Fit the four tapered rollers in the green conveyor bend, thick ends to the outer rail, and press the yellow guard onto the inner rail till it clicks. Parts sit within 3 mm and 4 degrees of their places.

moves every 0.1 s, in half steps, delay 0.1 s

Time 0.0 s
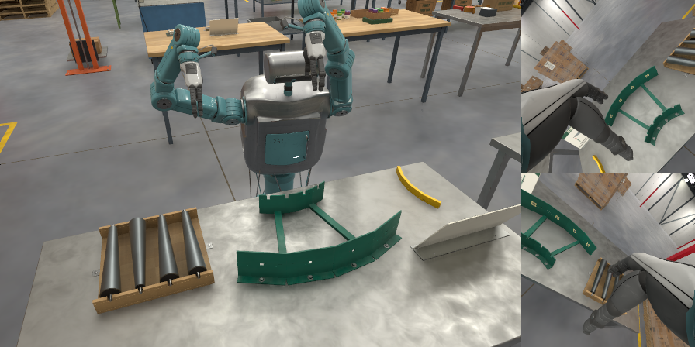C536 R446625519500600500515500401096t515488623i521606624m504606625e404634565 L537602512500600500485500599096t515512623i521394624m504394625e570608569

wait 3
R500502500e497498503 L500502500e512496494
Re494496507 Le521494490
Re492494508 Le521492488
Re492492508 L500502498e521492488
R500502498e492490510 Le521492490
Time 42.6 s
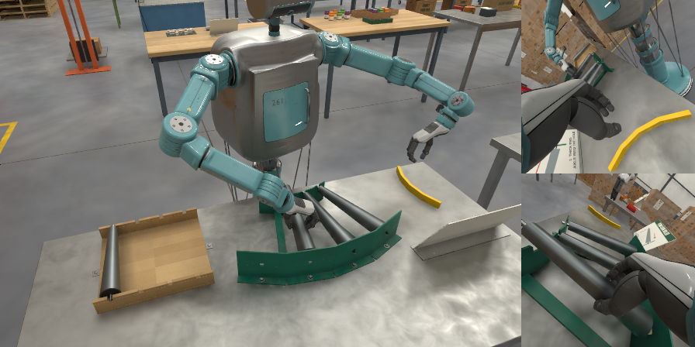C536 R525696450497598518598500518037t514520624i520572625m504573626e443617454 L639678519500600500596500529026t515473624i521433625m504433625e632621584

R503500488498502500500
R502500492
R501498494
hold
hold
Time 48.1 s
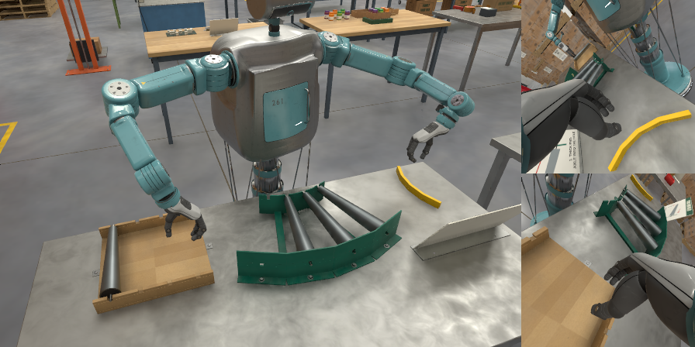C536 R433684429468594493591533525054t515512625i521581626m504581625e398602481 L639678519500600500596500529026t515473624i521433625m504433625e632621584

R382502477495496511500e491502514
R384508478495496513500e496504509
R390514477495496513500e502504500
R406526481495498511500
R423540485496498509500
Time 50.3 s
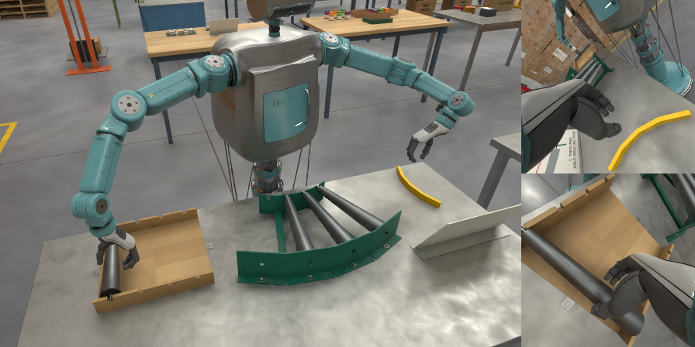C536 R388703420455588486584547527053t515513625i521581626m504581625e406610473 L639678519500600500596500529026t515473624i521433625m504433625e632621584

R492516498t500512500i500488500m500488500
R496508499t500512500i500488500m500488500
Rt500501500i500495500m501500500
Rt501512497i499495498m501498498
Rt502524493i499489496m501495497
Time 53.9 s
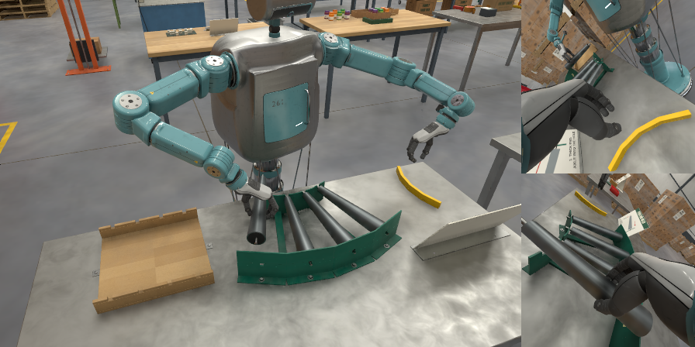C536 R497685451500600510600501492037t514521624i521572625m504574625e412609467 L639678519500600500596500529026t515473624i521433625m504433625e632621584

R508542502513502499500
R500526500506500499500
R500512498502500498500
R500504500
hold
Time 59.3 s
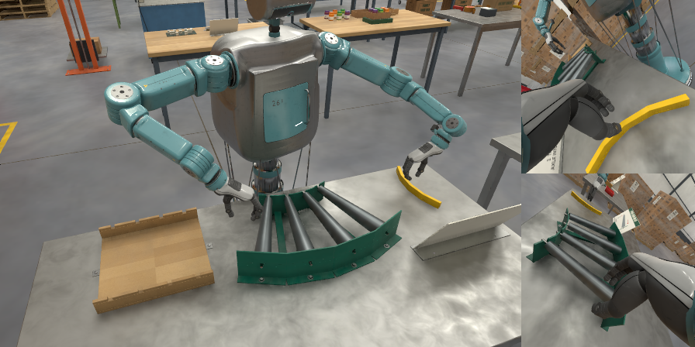C536 R477676442501600506600500491050t515514624i521579625m504580625e399602481 L639700519500600500596500529026t515473624i521433625m504433625e627631578

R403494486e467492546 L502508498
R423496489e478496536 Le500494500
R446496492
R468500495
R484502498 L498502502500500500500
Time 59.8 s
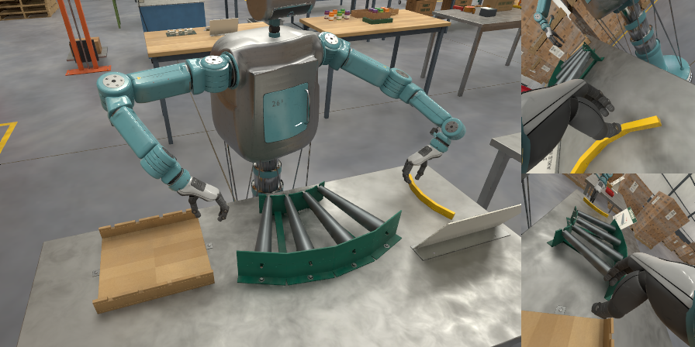C536 R457674440501600506600499491050t515514624i521579625m504580625e393600489 L639701519500600500596500529026t515473624i521433625m504433625e627631577

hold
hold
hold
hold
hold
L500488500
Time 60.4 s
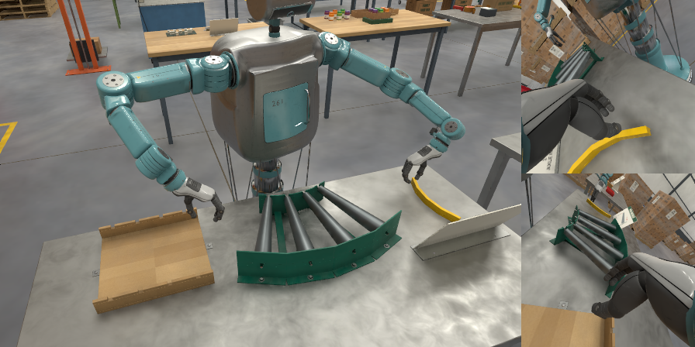C536 R456674439501600506600500491050t515514624i521579625m504580625e393600489 L639701519500600500596500529026t515473624i521433625m504433625e627631578

L500474500
L500452500
L500434500
L502424498
L500428500
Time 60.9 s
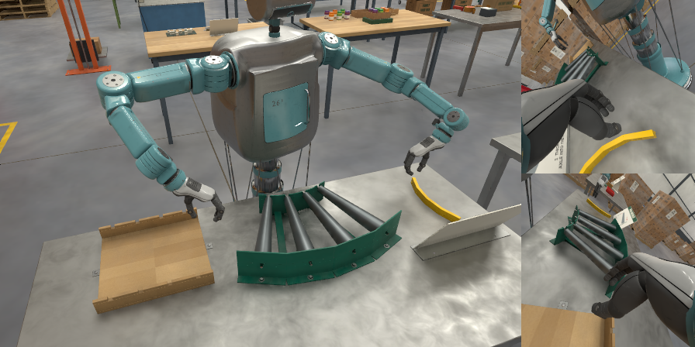C536 R456674439501600506600500491050t515514624i521579625m504580625e393600489 L639688519500600500596500529026t515473624i521433625m504433625e630626582

L500444500
L500464500
hold
L500496500
hold
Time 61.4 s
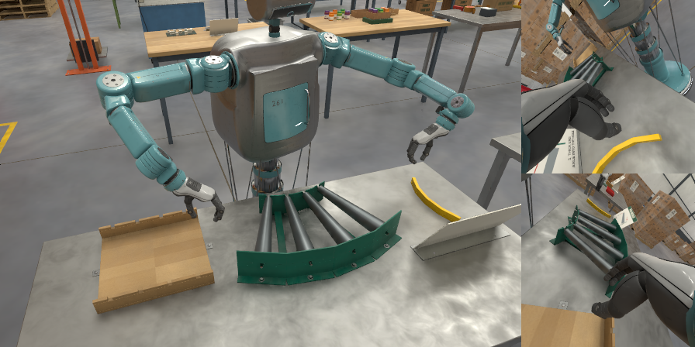C536 R456674439501600506600500491050t515514624i521579625m504580625e393600489 L639679519500600500596500529026t515473624i521433625m504433625e631623584

hold
L500500500 B499504496
B497515485
B496530469
B495543455
B493552446
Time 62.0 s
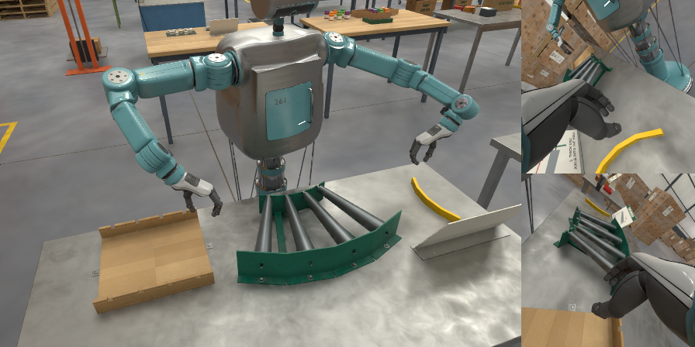C536 R453674451501600506598500483050t515514624i521579625m504580625e395600506 L643679515500600500598500521026t515473624i521433625m504433625e641623580

B493556442
B493554444
B494547451
B496535463
B498520478
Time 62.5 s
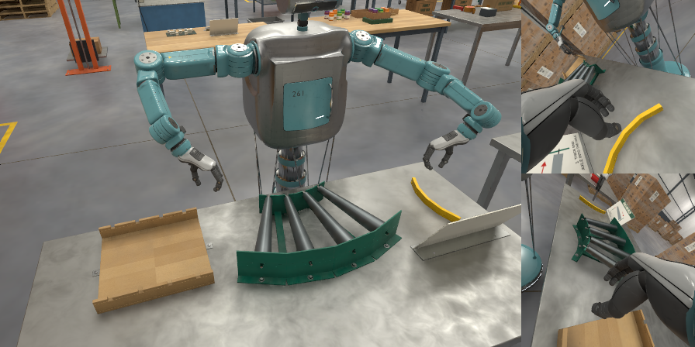C536 R454674480502600505593500464050t515514624i521579625m504580625e406600545 L652680506500600500600500502026t515473624i521433625m504433625e661623570

hold
hold
hold
hold
hold
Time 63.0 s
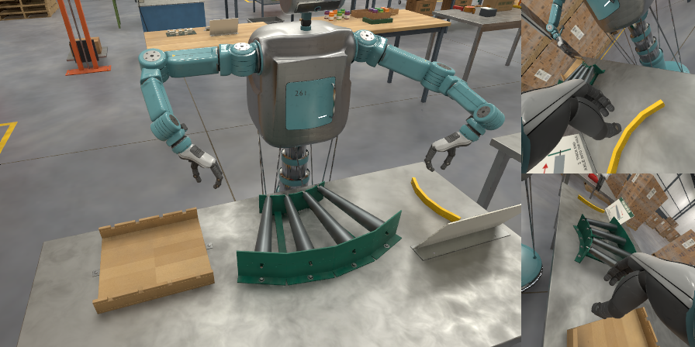C536 R453674481502600506593500463050t515514624i521579625m504580625e407600547 L651679505500600500600500501026t515473624i521433625m504433625e662623569

hold
hold
L498506498500498500500
L497516495500494500500
L494528492500490500500
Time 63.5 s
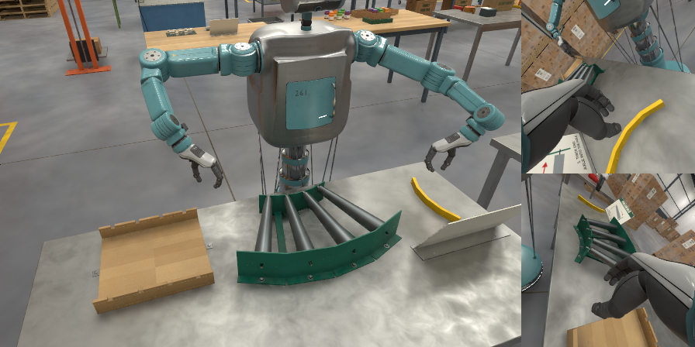C536 R453674481502600506593500463050t515514624i521579625m504580625e407600547 L651681505500600500600500503026t515473624i521433625m504433625e662623569

L491538488500484500500
L489550483500480500500
L487558483500478500500
L487558483500480500500
L489550483498482500500
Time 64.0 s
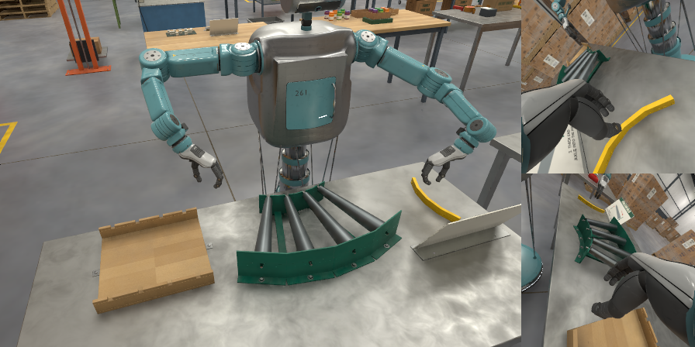C536 R453674481502600506593500463050t515514624i521579625m504580625e407600547 L648694501500600500598500519026t515473624i521433625m504433625e659629568

L492538488498484500500
L494528492500488500500
L495516495
L498508498500498500500
L500502498
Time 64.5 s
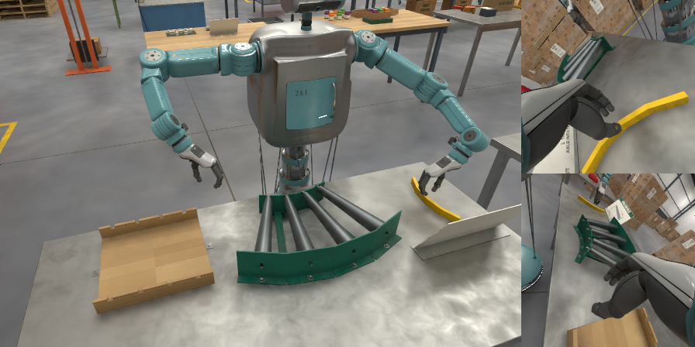C536 R453674481502600506593500463050t515514624i521579625m504580625e407600547 L647701499500600500596500528026t515473624i521433625m504433625e658633568

hold
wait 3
L500504500
L500510500
L500518500
L500522500
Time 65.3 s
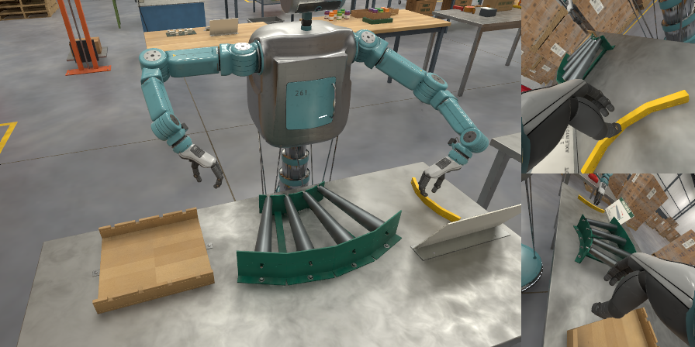C536 R453674481502600506593500463050t515514624i521579625m504580625e407600547 L647702499500600500596500528026t515473624i521433625m504433625e657633567

L500528500
L500530500
L498528500
L500524500t500497500i500503500m500503500
L500518500t500495500i500509500m500508500
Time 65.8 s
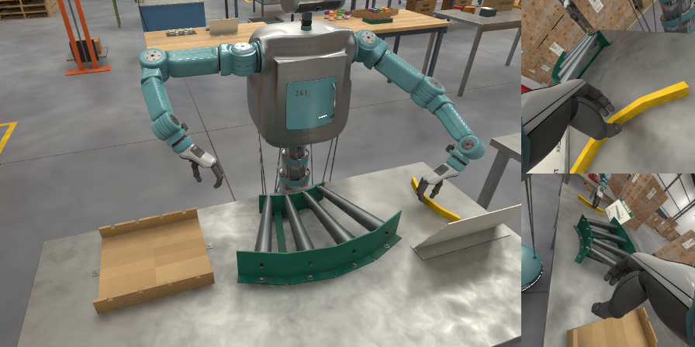C536 R453674481502600506593500463050t515514624i521579625m504580625e407600547 L647709498500600500596500528026t515473624i521433625m504433625e654637565

L500512500t500495500i500506500m500510500
Lt500495500i500506500m500505500
Lt500495500i500504500m500504500
Li500504500
Lt500496499i500504499
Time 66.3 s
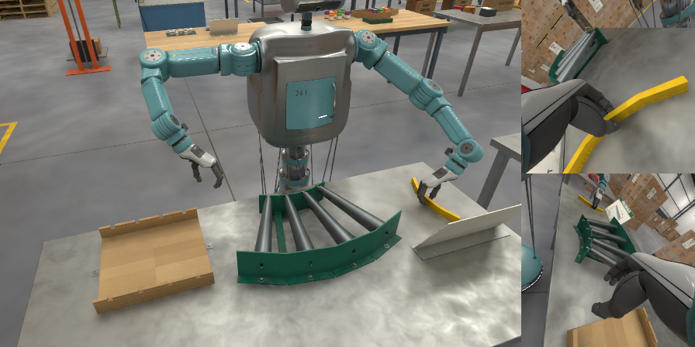C536 R453674481502600506593500463050t515514624i521579625m504580625e407600547 L647711498500600500596500528010t515467625i521441626m504442625e653637564

Lt501486495i499510496m500505498
Lt502478491i499514494m500508496
Lt502481493i499512495m500507497
Lt502481493i499513495m500507497
L500498500
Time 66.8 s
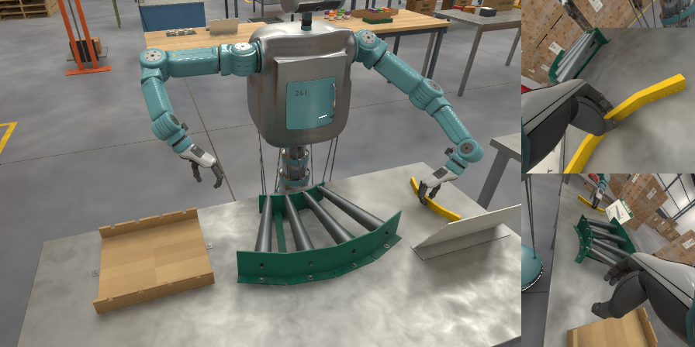C536 R453674481502600506593500463050t515514624i521579625m504580625e407600547 L647711499500600500596500528006t515464624i521443625m504444625e653637564

L500490500
L500476500t502483494i500512496m501505498
L498454500500498500500t501485495i500511496e525474518
L492436498500496500500t501486495i500510496
L480418496500492500500t501487496i500509497m500504498
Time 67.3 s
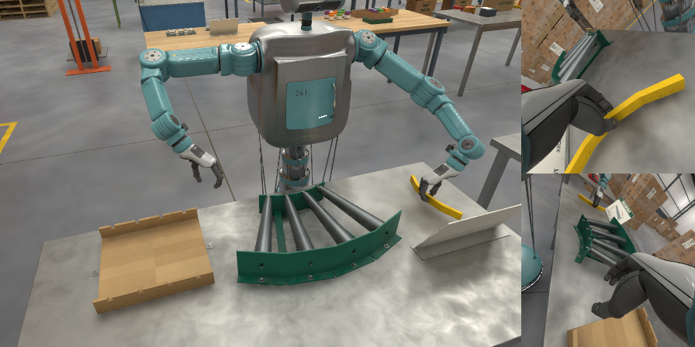C536 R453674481502600506593500463050t515514624i521579625m504580625e407600547 L647704498500600500596500529006t515464624i521443625m504444625e657633567

L467410493500486500500t501489496i500508497
L448414486500478500500i500507497
L429428480500472500500t500490497m500503499
L412448472500466500500
L403466466500460502500t501486495i499509497m501505498e500490490
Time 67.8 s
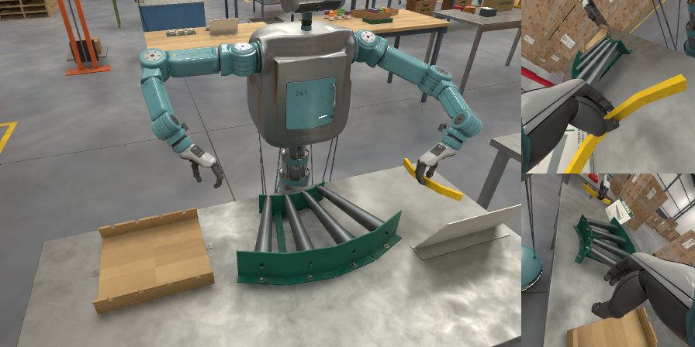C536 R453674481502600506593500463050t515514624i521579625m504580625e407600547 L634684495501600500589499546006t515465624i521444625m504444625e663626573

L393484464500456502500t501484495i499510497
L390494463500454502500
L385500466500452502500
L384500470500452500500t501487496i499509497
L382498477500452500500t501489496i499507497m500504498
